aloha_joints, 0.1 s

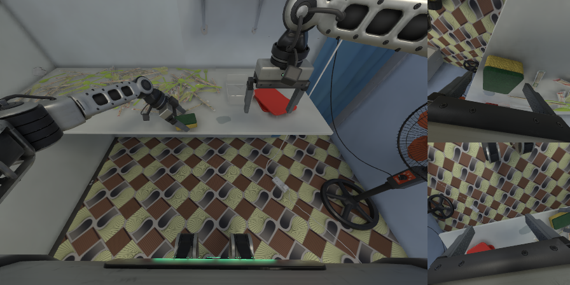R joints 102 39 -93 101 -80 93 -118, 441 -151 212, 0 0 -100, 0 100 0, 110. L joints 72 32 -87 59 111 -55 -61, 587 134 31, 14 -55 -82, 97 26 0, 110. Torso joints 361. Camera 115 0 467, 62 0 -79, 1 -100 0
[1.252, 0.553, -1.515, 1.022, 1.936, -0.968, -1.056, 1.00, 1.774, 0.686, -1.619, 1.767, -1.401, 1.620, -2.059, 1.00, 0.361]

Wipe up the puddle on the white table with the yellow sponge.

[1.245, 0.549, -1.513, 1.020, 1.931, -0.958, -1.061, 1.00, 1.775, 0.686, -1.619, 1.767, -1.400, 1.620, -2.058, 1.00, 0.361]
